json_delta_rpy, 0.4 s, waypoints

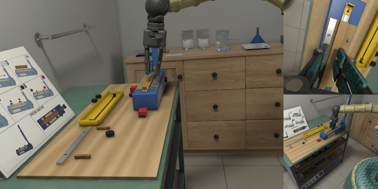R 771 -142 128, 15 4 -99, 96 25 15, 22. Base. Camera 332 887 353, 42 -87 -28, -91 -41 -10

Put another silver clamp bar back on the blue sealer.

{"arm": {"position": {"x": 21.3, "y": 143.5, "z": 7.6}, "rotation": {"roll": -0.8, "pitch": 2.5, "yaw": 0.0}, "grip": 0.23}, "base": {"forward": 0.0, "left": 0.1, "turn_left": 0.0}}
